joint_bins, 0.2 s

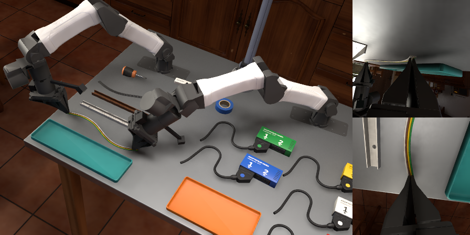R joints -33 50 61 76 84 43, 430 -487 13, -4 15 -99, 97 23 0, 2. L joints 49 67 36 32 79 -11, 469 -214 13, 31 -65 -69, 90 43 1, 2. Camera 1193 133 976, -67 -21 -71, -38 92 9

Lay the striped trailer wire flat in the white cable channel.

128 128 127 129 130 128 5 128 128 125 132 128 128 4
